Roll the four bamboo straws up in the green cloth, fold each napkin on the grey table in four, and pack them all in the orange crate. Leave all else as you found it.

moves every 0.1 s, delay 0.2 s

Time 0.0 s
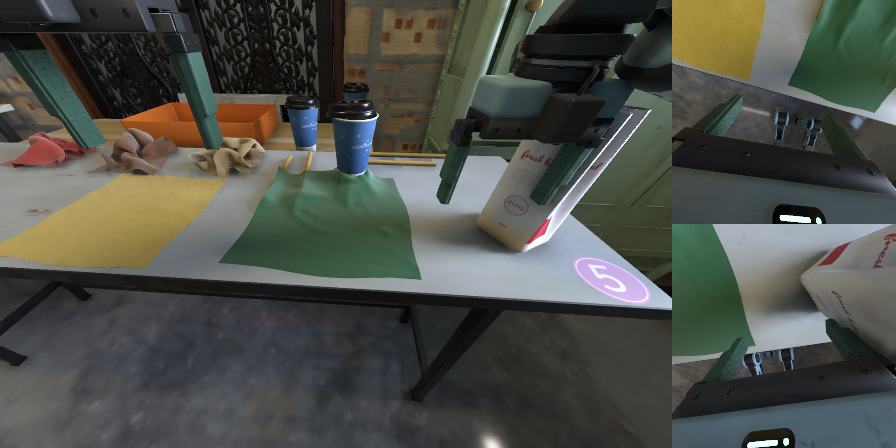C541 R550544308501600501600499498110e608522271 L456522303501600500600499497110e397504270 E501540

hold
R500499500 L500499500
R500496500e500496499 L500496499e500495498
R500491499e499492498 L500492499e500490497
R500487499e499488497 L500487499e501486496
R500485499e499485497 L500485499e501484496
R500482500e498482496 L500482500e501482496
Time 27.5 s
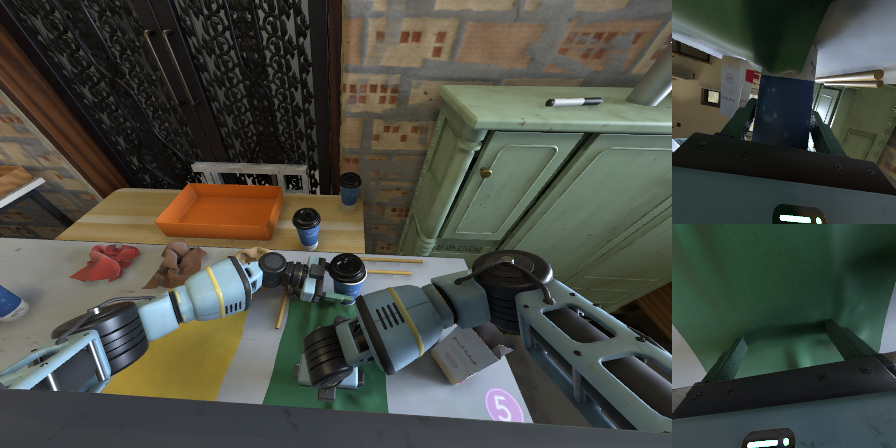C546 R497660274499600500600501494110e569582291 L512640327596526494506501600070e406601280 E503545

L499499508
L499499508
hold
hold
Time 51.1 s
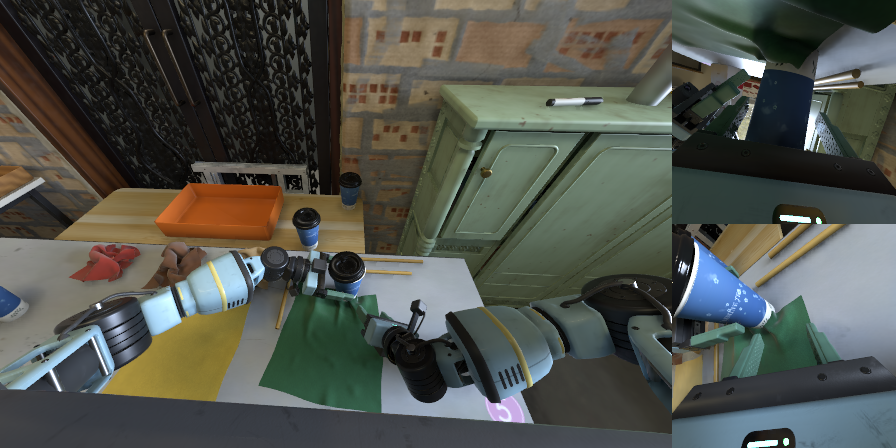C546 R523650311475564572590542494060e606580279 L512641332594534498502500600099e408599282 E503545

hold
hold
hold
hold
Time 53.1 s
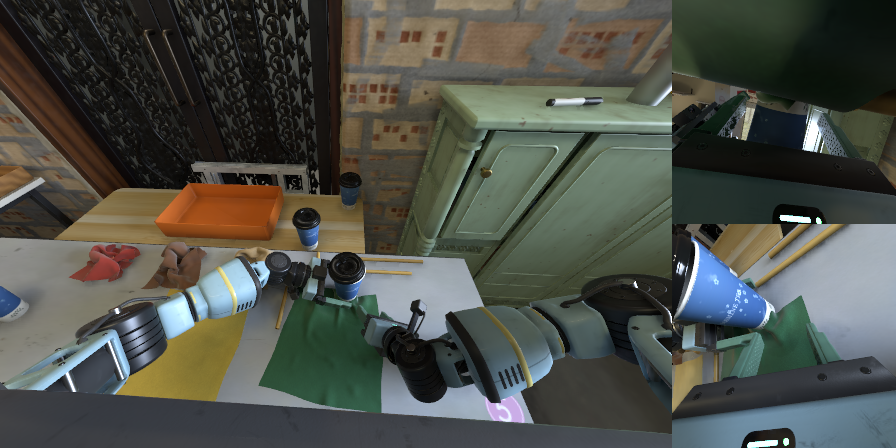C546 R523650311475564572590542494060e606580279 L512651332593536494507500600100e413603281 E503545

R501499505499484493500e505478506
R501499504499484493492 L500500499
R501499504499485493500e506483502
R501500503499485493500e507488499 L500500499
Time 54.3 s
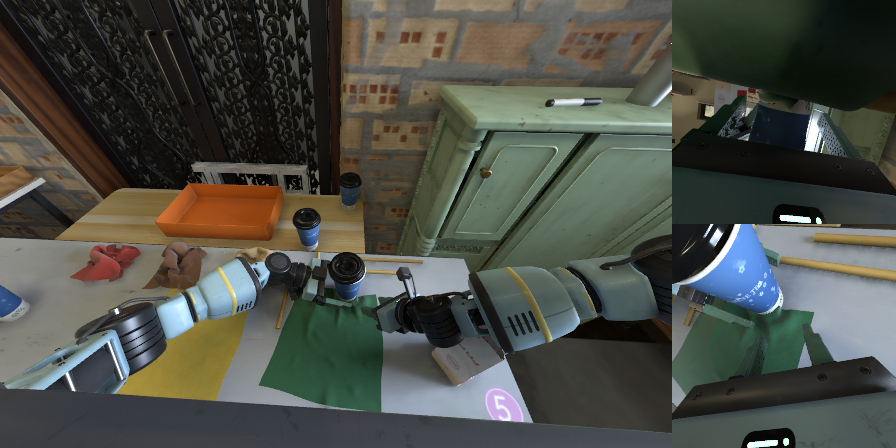C546 R524650315456576548585517550050e610562282 L512651332593536494506500600100e413603281 E503545

R502500503498485493500e490480509 L500500499
R501499504499485493496
R502500503499484493500e483476511
R502500503499484492500e479475512 L500500499
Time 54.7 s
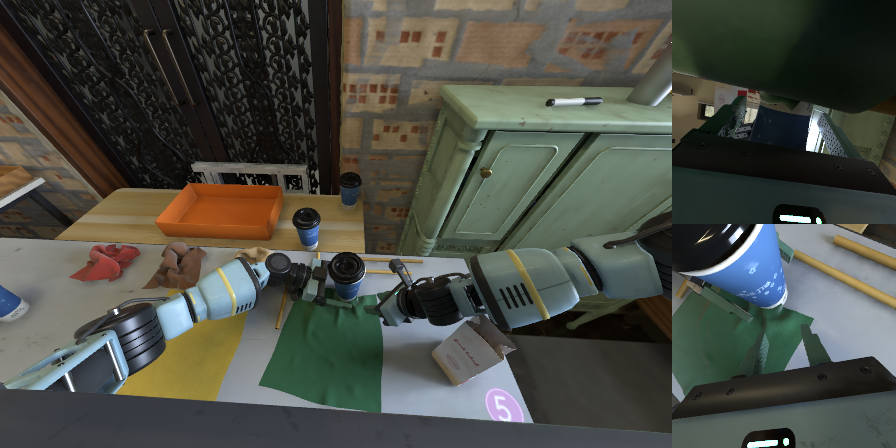C546 R525649317455582535571509570042e608554285 L512651331593536494506500600100e412603281 E503545

R502499503499485493500
R502499503499485493496e471472512 L500500499
R503499504499486493500e477480508
R503500503499487494500e486489504
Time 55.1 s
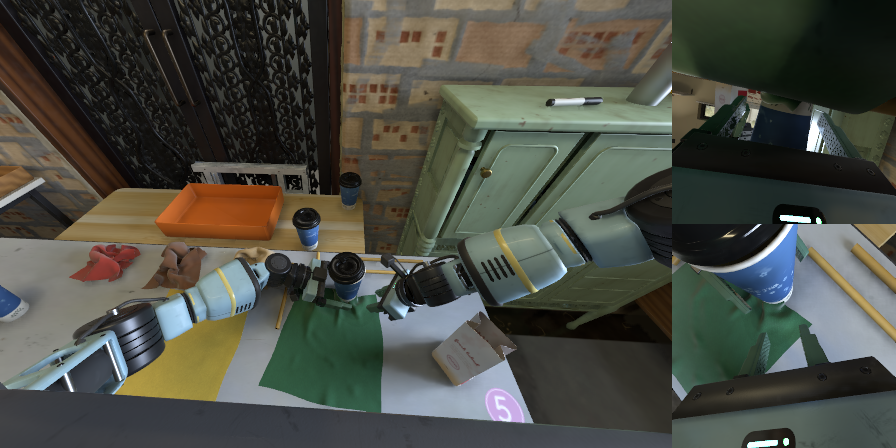C546 R527649318457587523553504585038e599543290 L512651331593536494506500600100e412603281 E503545

R503500503499488494500e490495503 L501500500
R503500502499487494500e493497502
R501501502499488494500
R497506506499492497503e499512502 L500499500
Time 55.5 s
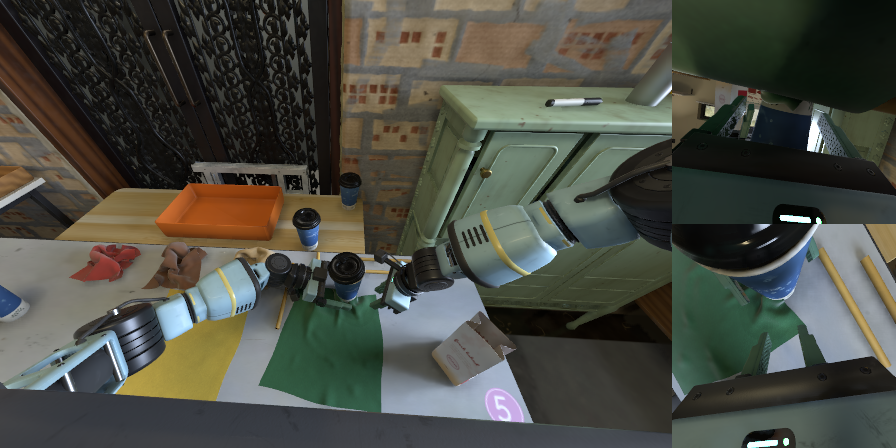C546 R528650319462591514536501593038e592537293 L512651331593536494506500600100e412603281 E503545

R493515508499497499500e505526501
R493517510500500500495e504529501
R493514510e501524500
R496509505e500515500
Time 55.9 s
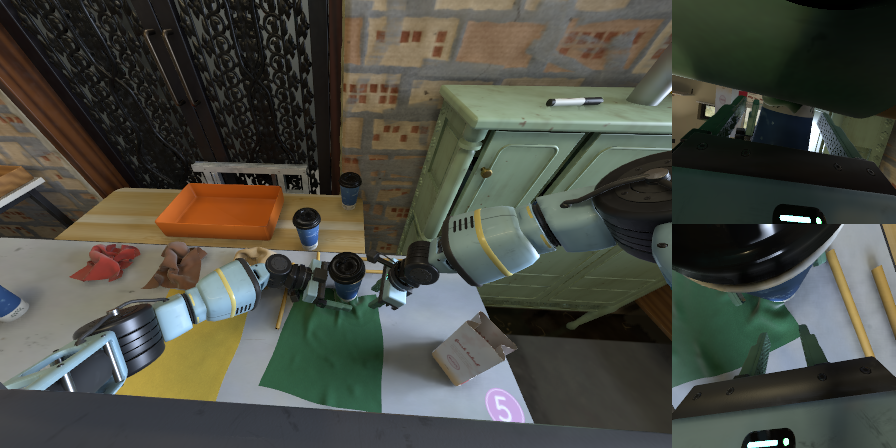C546 R526653322464593510527500596041e592543293 L512651330593536494507500600100e412603280 E503545

hold
R500500500
hold
hold
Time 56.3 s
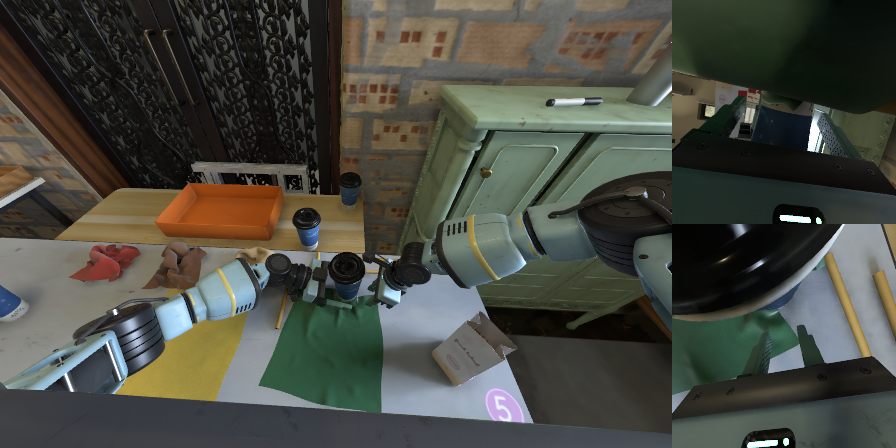C546 R525656324464593510527500596036e592549294 L512651331593536494506500600100e412603281 E503545

hold
L500500500500500500493
hold
hold
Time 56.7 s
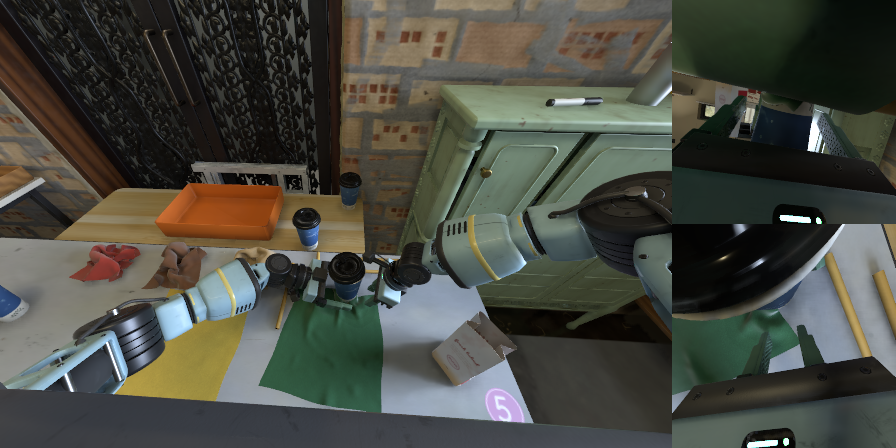C546 R525656324464593510527500596036e592549294 L512651331593536494506500600100e412603281 E503545

L500500500500500500493
hold
L500500500500500500493
hold
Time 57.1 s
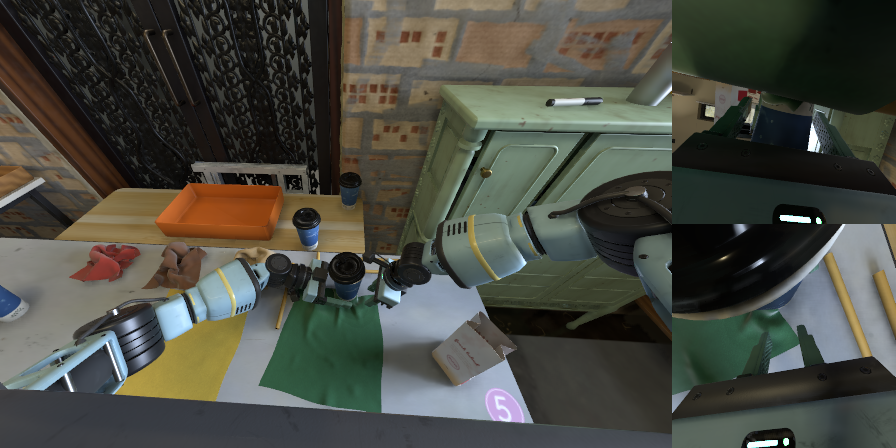C546 R525656324464593510527500596036e592549294 L512651331593536494506500600086e412603281 E503545

L500500500500500500493
hold
L500500500500500500493
hold
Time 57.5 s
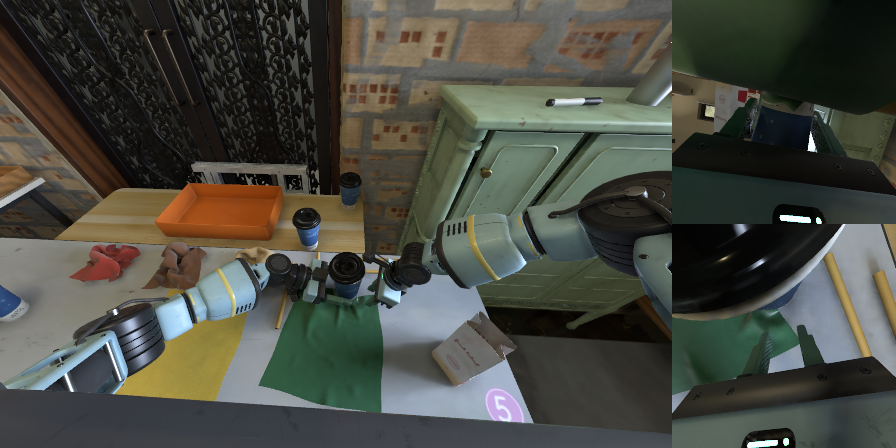C546 R525656324464593510527500596036e592549294 L512651331593536494506500600072e412603281 E503545

L500500500500500500493
hold
L500500500500500500493
hold
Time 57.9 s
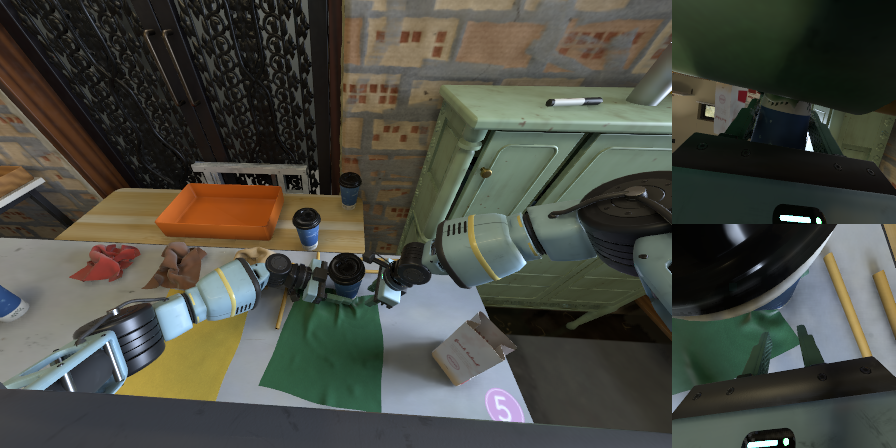C546 R525656324464593510527500596036e592549294 L512651331593536494506500600064e412603281 E503545

hold
L500499500500500500493
hold
L500499500500500500493
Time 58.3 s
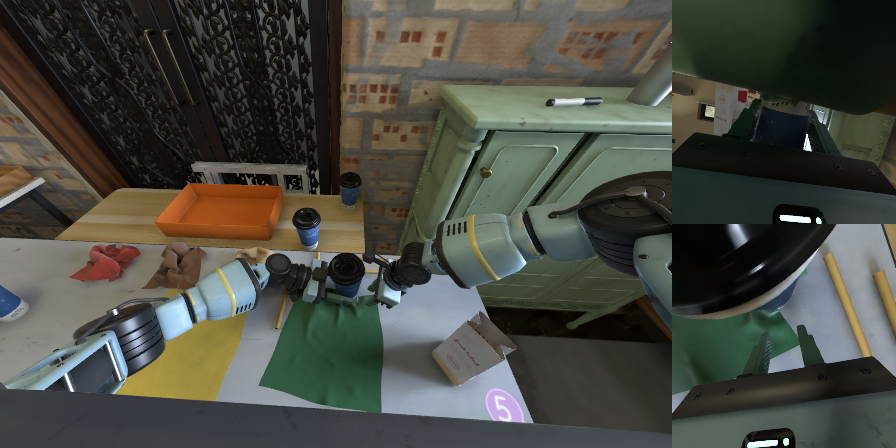C546 R525656324464593510527500596036e592549294 L512651331593536494507500600061e412603281 E503545

hold
hold
hold
hold
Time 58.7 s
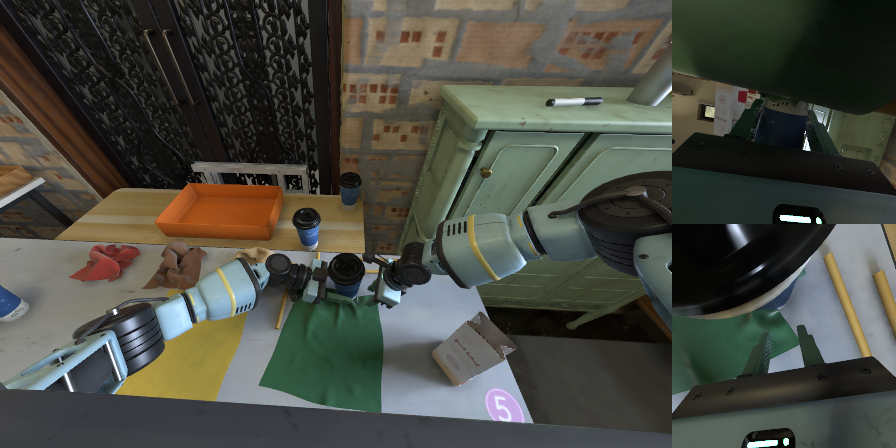C546 R525656324464593510527500596036e592549293 L512651331593537494507500600058e412603281 E503545

L500499500500500500504
L500498500
hold
hold
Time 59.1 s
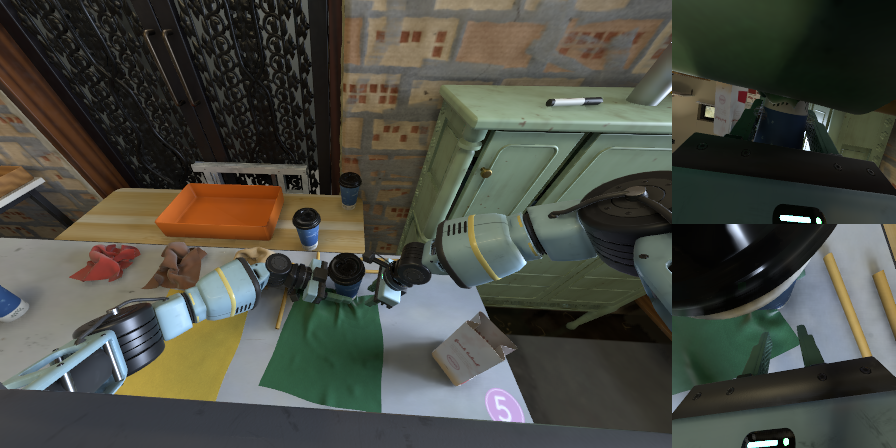C546 R525656324464593510527500596036e592549293 L512651331593537494507500600058e412603281 E503545

R500501499500500500504
R500503495
R500505490e503505499
R500505493e505508498
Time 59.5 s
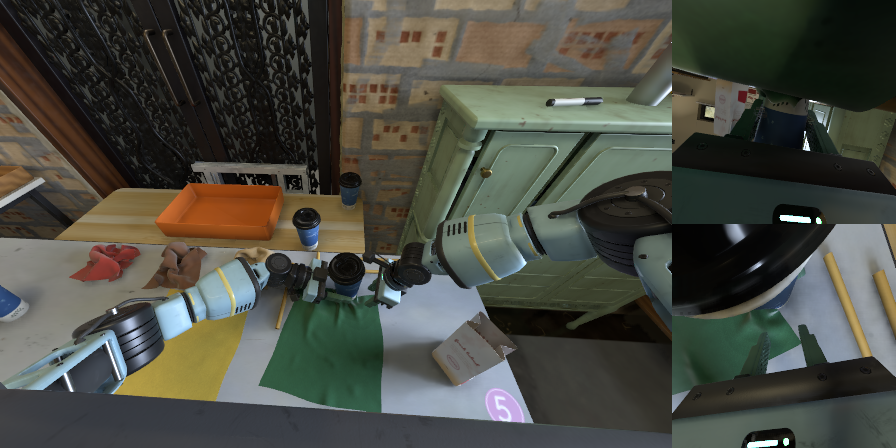C546 R525657324464593510527500596040e592549293 L512651331593537494507500600057e412603281 E503545

R500505497e505509498
R500504500e504509498
R500504500e504509498
R500502500e502506498
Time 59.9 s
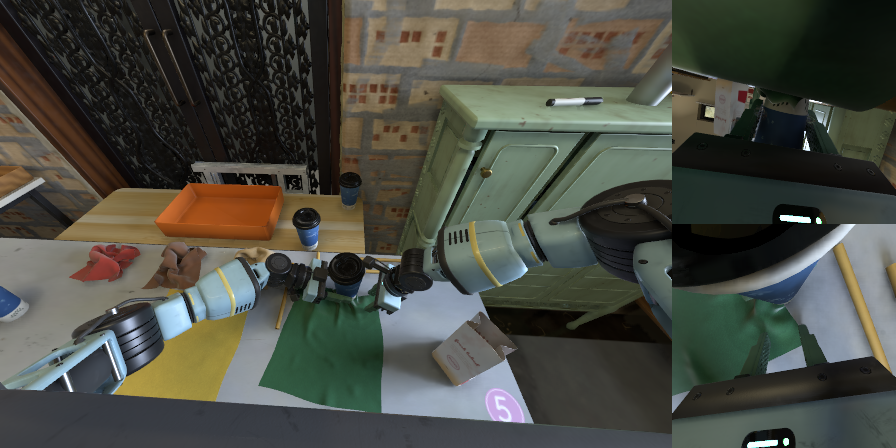C546 R525659321464593510527500596040e593552293 L512650330593537494507500600057e412603281 E503545

hold
hold
hold
hold
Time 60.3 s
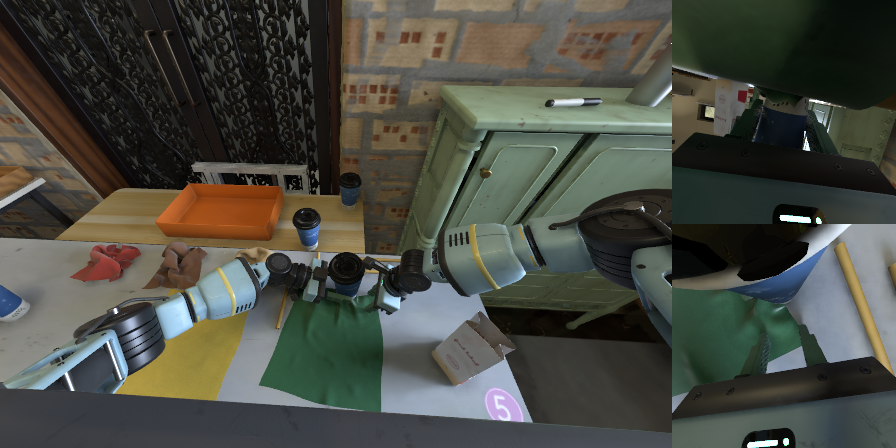C546 R525659322464593510527500596040e594554292 L512651331593537494507500600057e412603281 E503545

R501502500500500500492
hold
hold
hold
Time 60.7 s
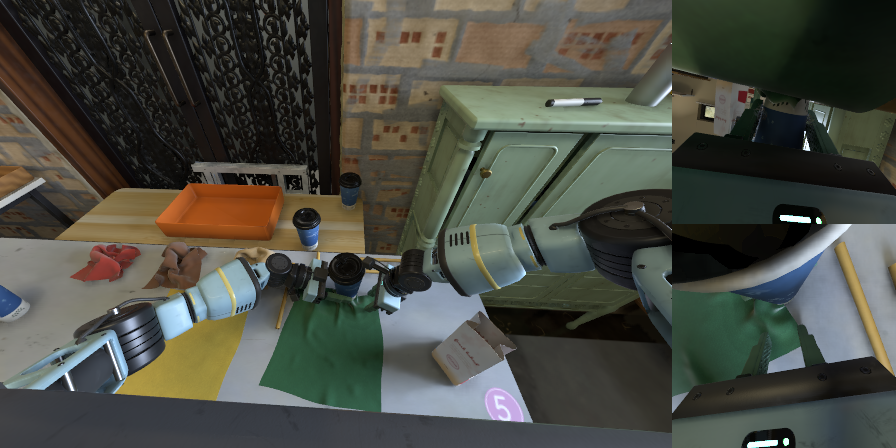C546 R525659322464593510527500596032e595554292 L512651331593537494507500600057e412603281 E503545

R500502500500500499495
hold
hold
hold
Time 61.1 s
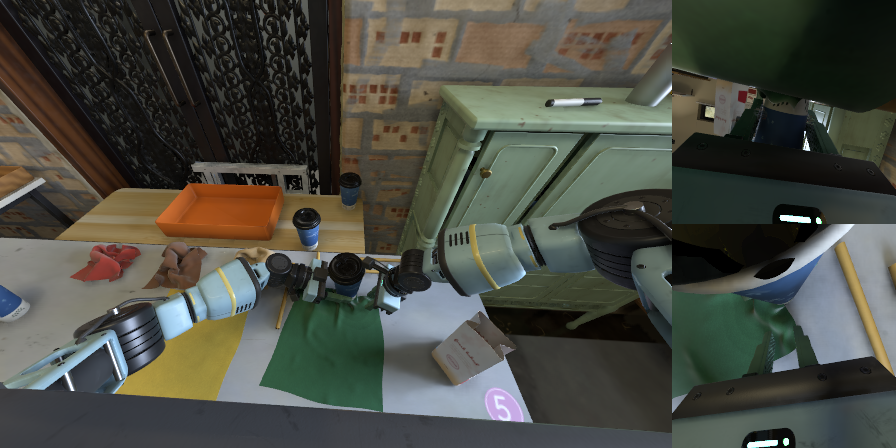C546 R524659322464593510527500596027e594554292 L512651331593537494507500600057e412603281 E503545

R501502500500500500494
hold
hold
hold
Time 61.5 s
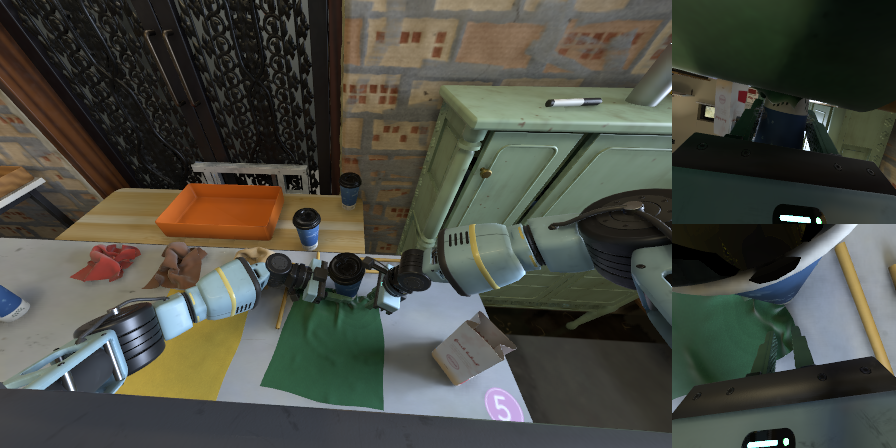C546 R525659322464593510527500596021e594554292 L512651331593537494507500600057e412603281 E503545

R501502500500500500494
hold
hold
hold
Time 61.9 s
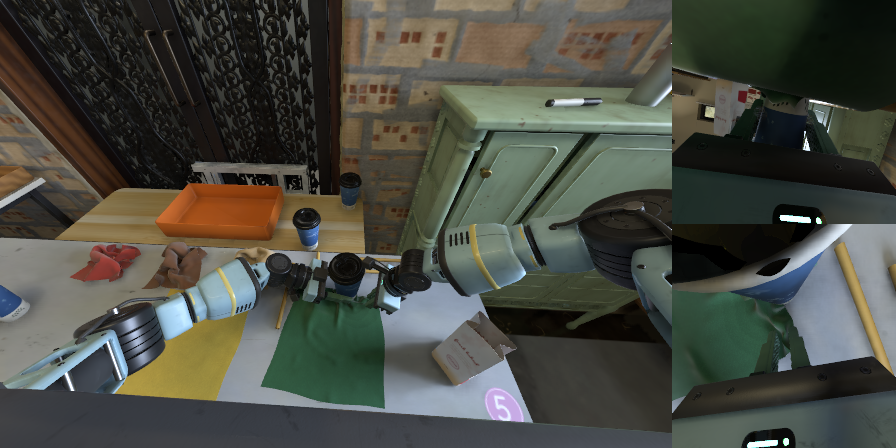C546 R525659322464593510527500596015e595554292 L512651331593537494507500600057e412603281 E503545

R500502500500500499495
hold
hold
R501502499
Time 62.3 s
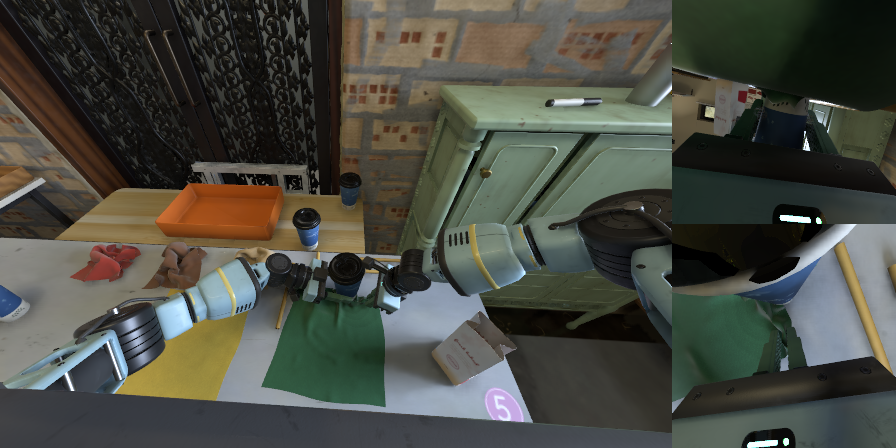C546 R524659322464593510527500596010e594554292 L512651331593537494507500600057e412603281 E503545

R501502499500500500497
R501502500500500500497
hold
hold
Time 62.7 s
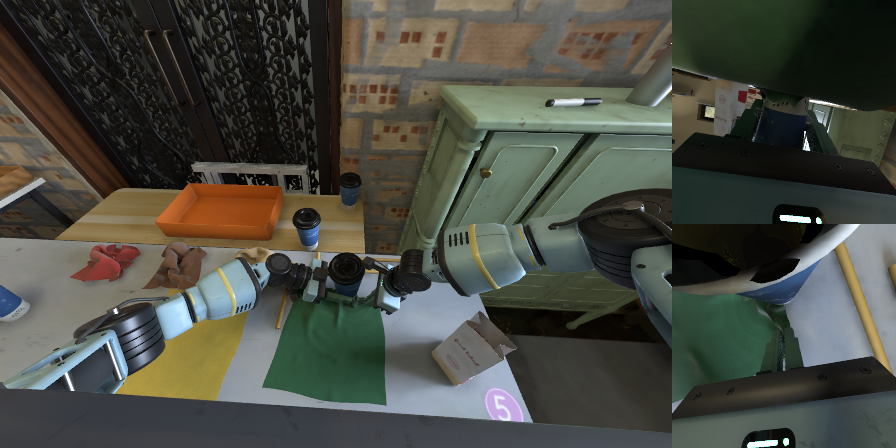C546 R525659322464593510527499596005e594554292 L512651331593537494507500600057e412603281 E503545

R501502499499500500495
hold
hold
hold
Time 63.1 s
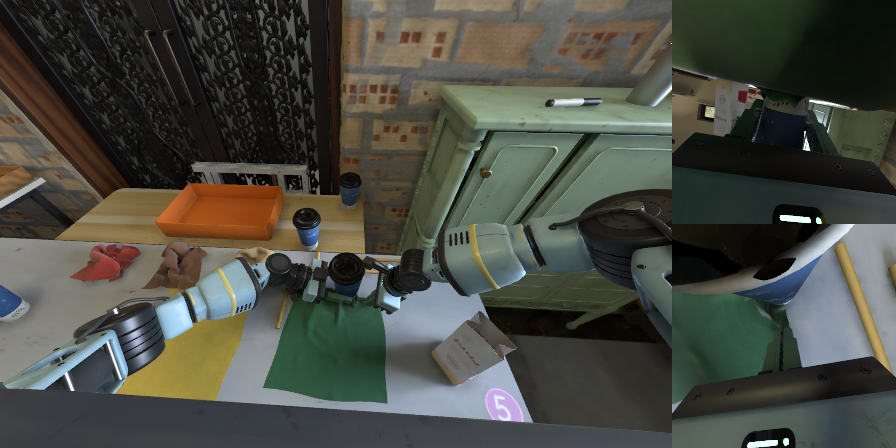C546 R525659322464593510527500596002e595554292 L512651331593537494507500600057e412603281 E503545

hold
hold
R500498499 L500500500
R500494499e505499499 L500501500
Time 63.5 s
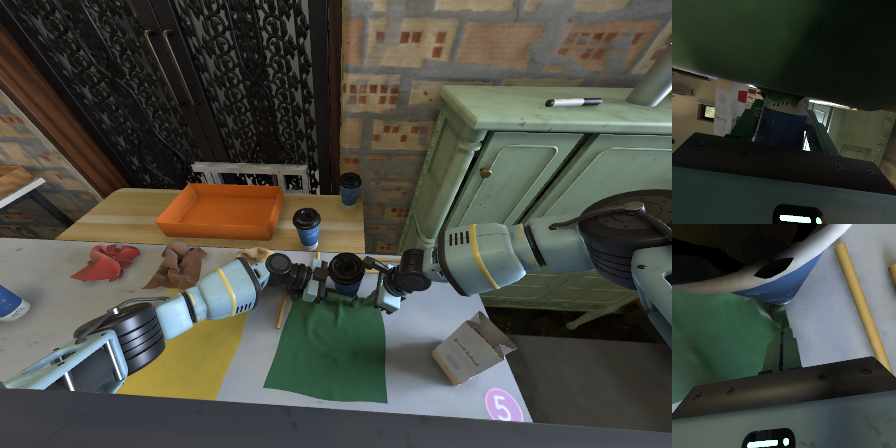C546 R525659322464593510527500596002e595554292 L512651331593537494507500600057e412603281 E503545

R500494500e505500498
hold
R500499501
hold
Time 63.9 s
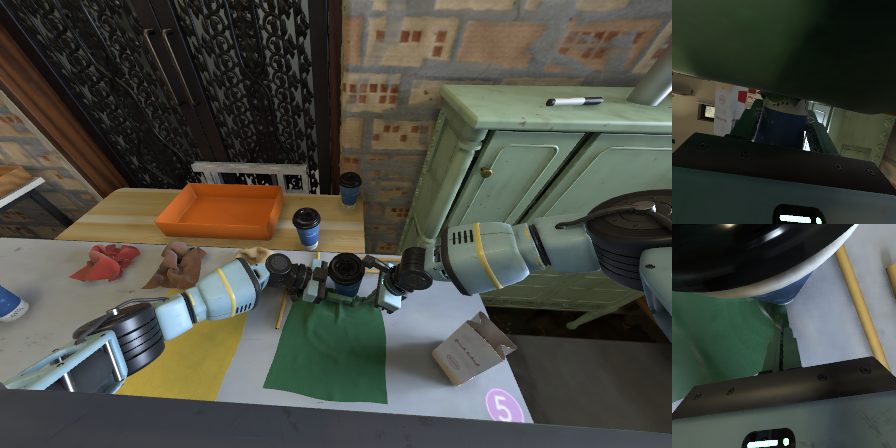C546 R525657321464593510527500596002e596554292 L512651331593537494506500600057e412603281 E503545

hold
R503500498
R505500497e509504496
R506500497e512506494
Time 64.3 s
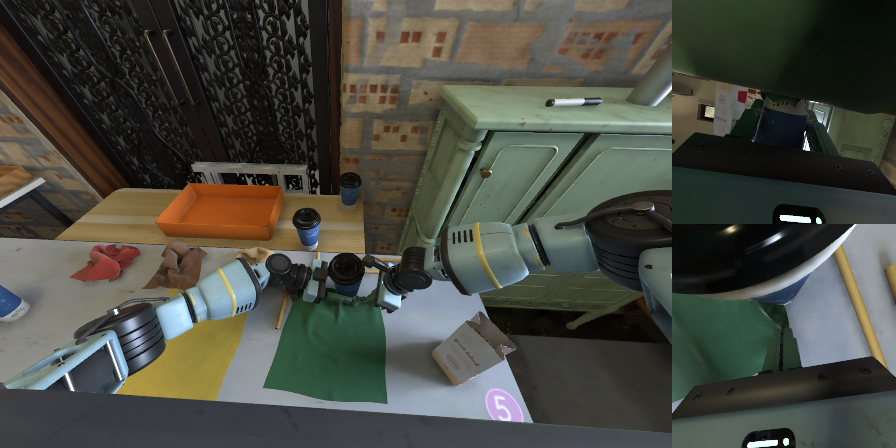C546 R525658322464593510527500596002e596554292 L512651331593537494506500600057e412603281 E503545

R506500497e510506495
R505500498e506502497
Re502501499
hold
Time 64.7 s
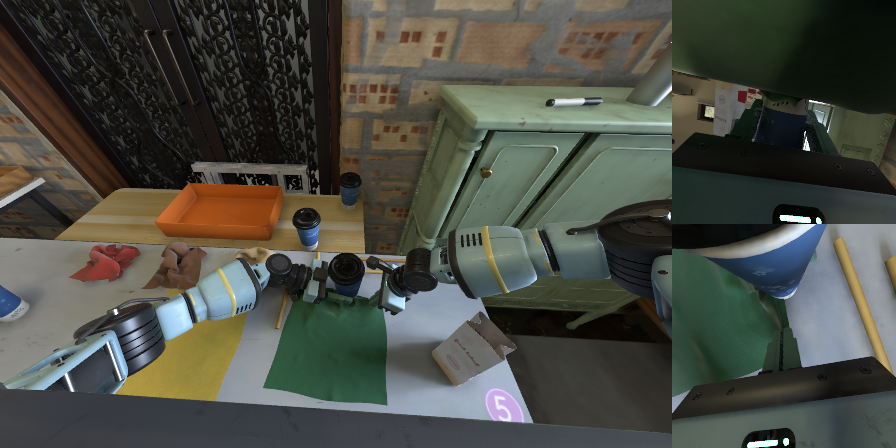C546 R527657320464593510527500596002e600556290 L512651331593536494506500600057e412603281 E503545

hold
R504500499 L498500500500500500500
R506500498e507504496
R507500498e510507494
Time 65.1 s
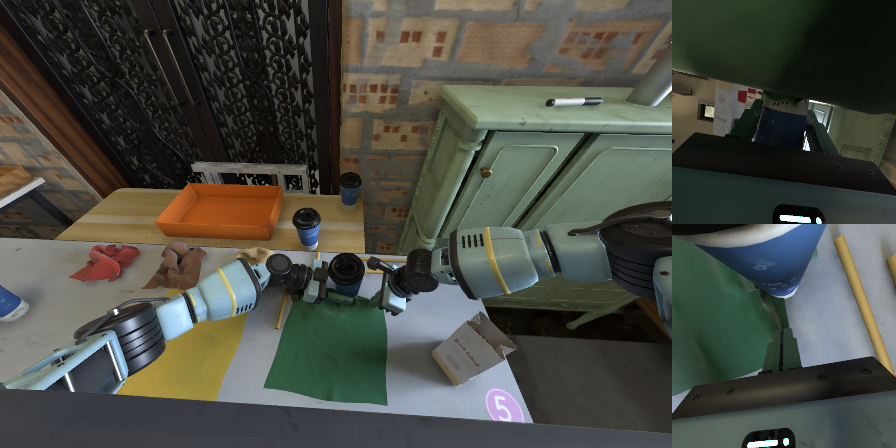C546 R527657320463593510526500596002e600556289 L512651331593536494506500600057e412603281 E503545

R508501497e509506494
R507501498e506503496
hold
hold
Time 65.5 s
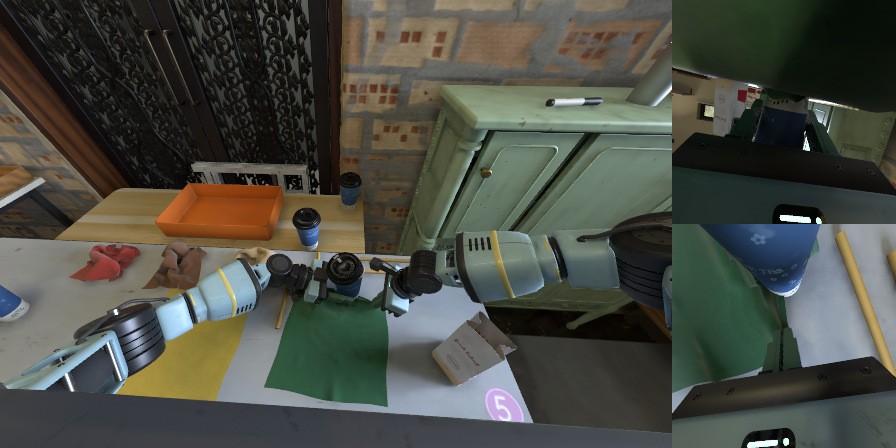C546 R528657319463592510526500596002e603559288 L513651331593536494506500600058e412603281 E503545

hold
R506501499
R508501498e506503496
R510502498e509506494
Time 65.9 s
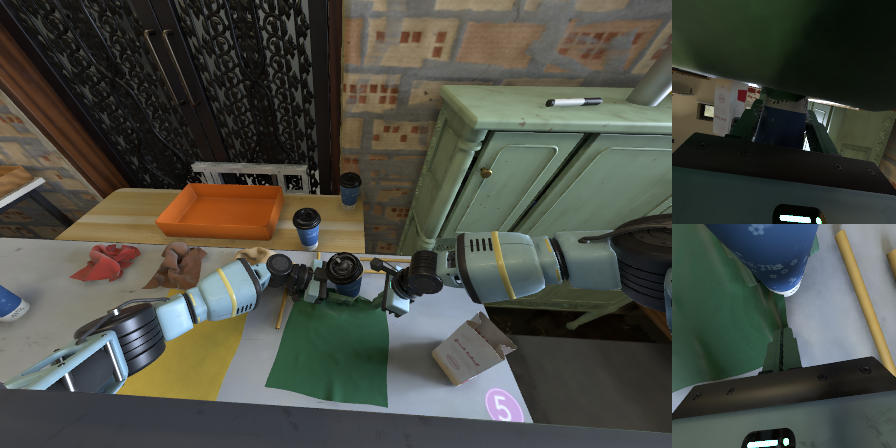C546 R528657319463592510526500596002e604559287 L513650331593536495506500600057e412603281 E503545

R509502497e508506494
hold
hold
hold
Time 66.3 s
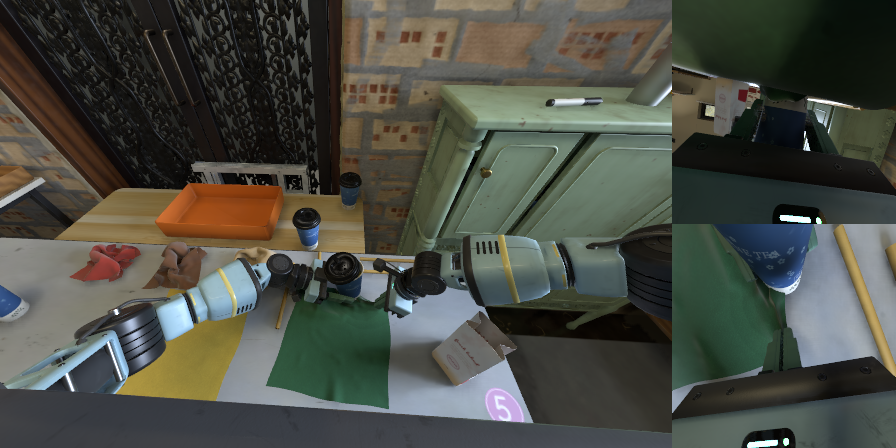C546 R530657319462592510526500596002e607561285 L513650330593536494507500600058e412603281 E503545

R507502497
R509502497
R510502496
R510502496
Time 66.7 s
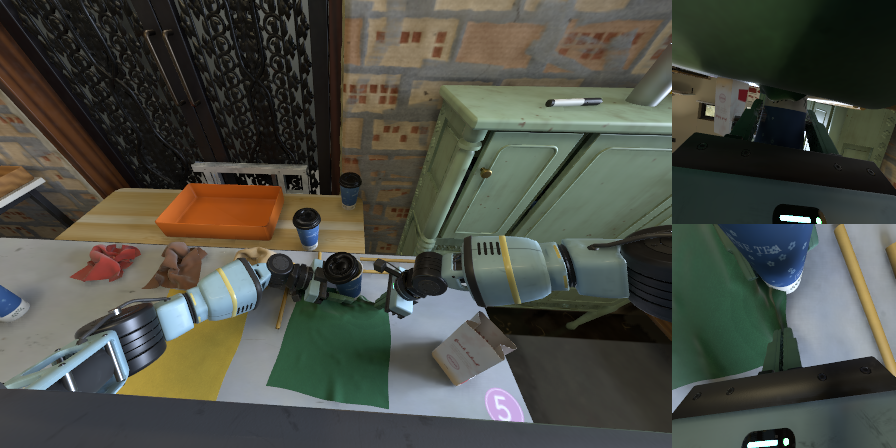C546 R530657319462592510526500596002e607561285 L513650330593536494507500600057e413603281 E503545

hold
hold
hold
R508502497
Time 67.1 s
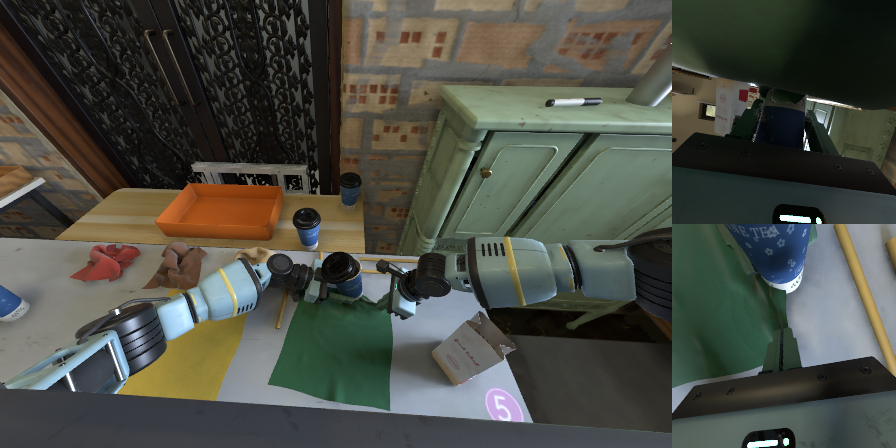C546 R532657318462592511526500596002e609561284 L513650330593536493507500600057e413603281 E503545

R510502496
R511503496
R510503496
hold
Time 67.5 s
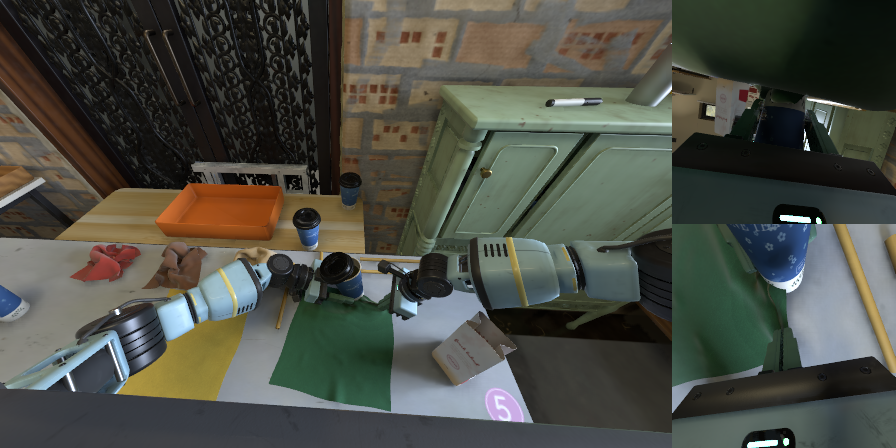C546 R532657318462592511526500596002e609561283 L513650330593536493507500600058e413603281 E503545

hold
R506503497 L495502504500499500504
hold
R506503497
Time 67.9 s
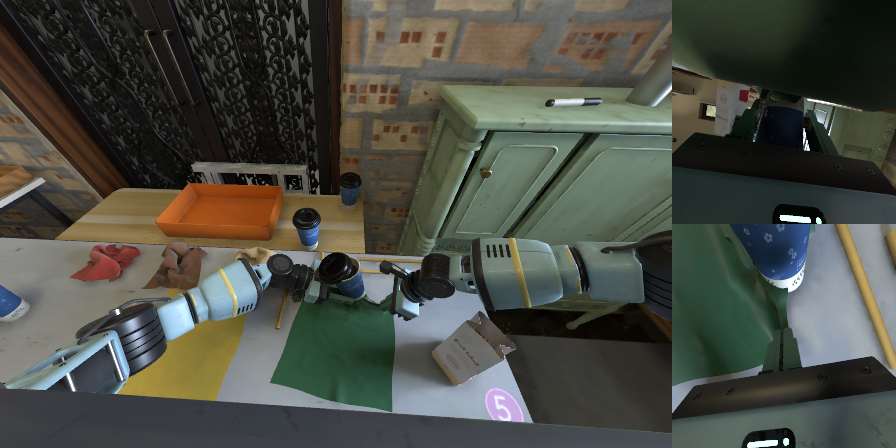C546 R533657317462592511526500596002e610561283 L513651330593536493507500600057e413603281 E503545

L495501503501499501500
hold
hold
R507503496
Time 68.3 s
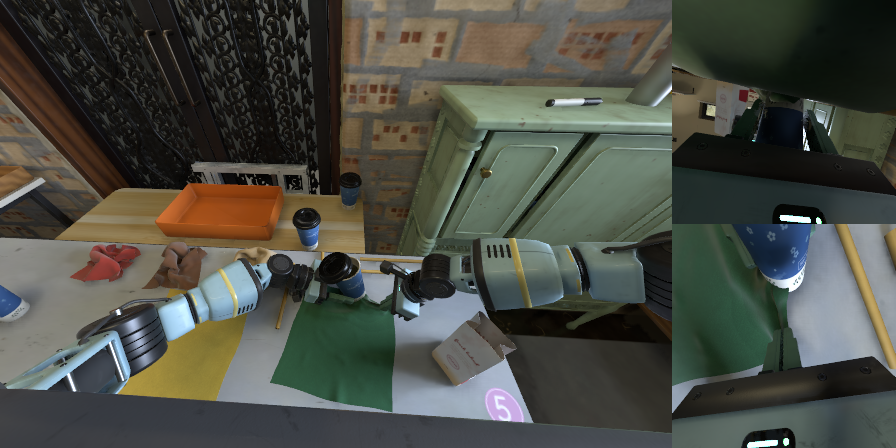C546 R534657317462592511526499596002e610561283 L513651330593536493507500600056e413603281 E503545

R509503495
R510503495
R510503495 L495501503500499501504
L495500504500499500504
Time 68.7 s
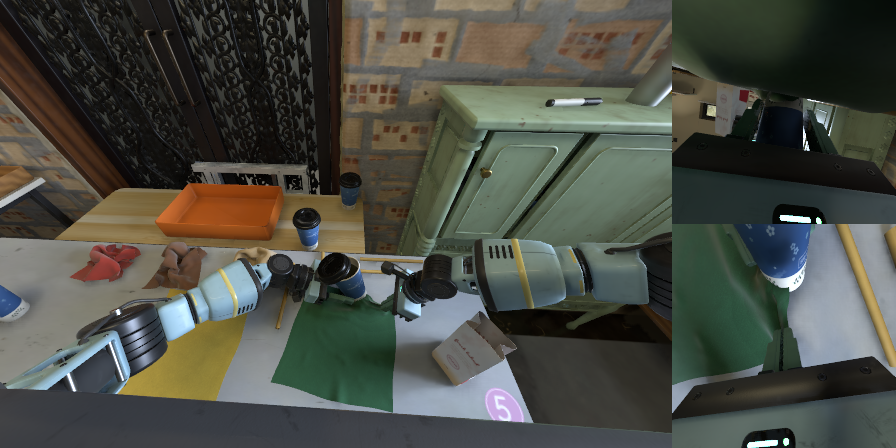C546 R534657317462592511526499596002e611561282 L513651330593536493507500600056e413603281 E503545

L495500504500499500504
L495500504501498500504
hold
hold
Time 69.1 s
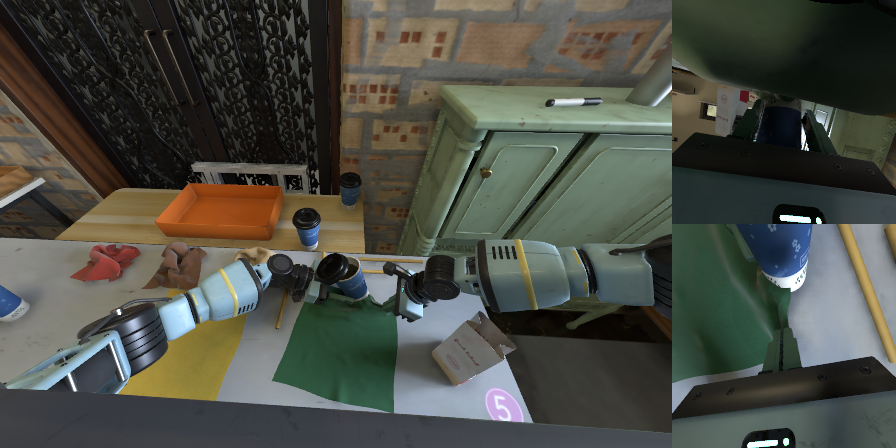C546 R535657316462592511526499596002e612560282 L513651330593536493508500600055e413603281 E503545

hold
hold
hold
hold
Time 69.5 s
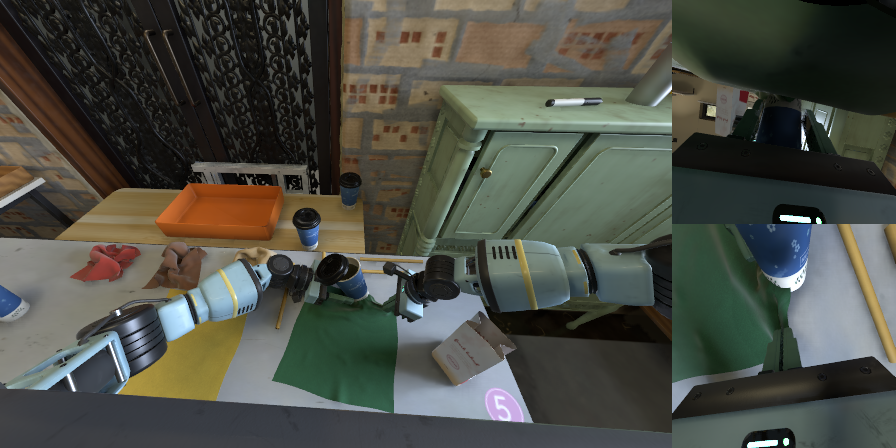C546 R535657316462592511526499596002e612560282 L513651330593536493507500600054e413604280 E503545

hold
hold
hold
hold
